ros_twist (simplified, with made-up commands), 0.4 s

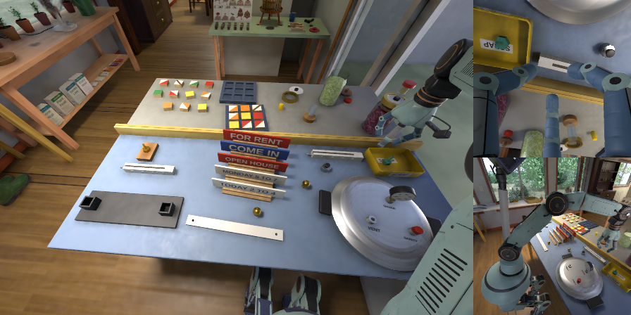R 560 -155 174, 0 0 -100, 8 100 0, 43, tips 0 -30 146, 26 15 147, -26 15 147. Base. Head 15 54. Camera 55 227 605, 57 15 -81, 26 -97 0

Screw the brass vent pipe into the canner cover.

twist: {linear: {x: 0.001, y: 0.000, z: 0.002}, angular: {x: 0.00, y: 0.00, z: 0.00}}
gripper: {position: 0.043}
thumb: {thumb_x: 0.000, thumb_y: 0.000, thumb_z: 0.000}
index: {index_x: 0.000, index_y: 0.000, index_z: 0.000}
middle: {middle_x: 0.000, middle_y: 0.000, middle_z: 0.000}
cmd_vel: {linear: {x: -0.013, y: 0.076}, angular: {z: -0.007}}
head: {pan: 0.00, tilt: 0.00}
